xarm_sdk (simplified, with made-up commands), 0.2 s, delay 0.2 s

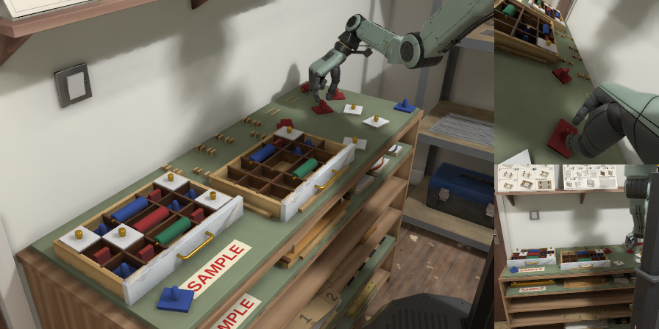R 505 -438 74, 0 0 -100, 86 51 0, 10, tips 19 35 149, 20 77 150, 8 52 90, -13 48 80. Base. Camera 392 1222 777, 20 -84 -51, -97 -23 -1
arm.set_servo_cartesian([505.4, -438.5, 73.8, 179.9, 0.2, 120.9])
arm.set_gripper_position(76)
arm.move_thumb(19.2, 35.3, 148.7)
arm.move_index(20.5, 77.0, 150.5)
arm.move_middle(7.9, 52.4, 89.6)
arm.move_ring(-13.3, 48.2, 79.7)
base.move(0.0, 0.0, 0.0)

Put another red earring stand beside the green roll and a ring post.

arm.set_servo_cartesian([505.8, -438.8, 57.6, 179.9, 0.3, 121.0])
arm.set_gripper_position(0)
arm.move_thumb(19.3, 42.3, 148.7)
arm.move_index(22.0, 66.6, 150.6)
arm.move_middle(7.8, 52.7, 89.2)
arm.move_ring(-13.3, 48.3, 79.5)
base.move(0.1, 0.0, 0.0)
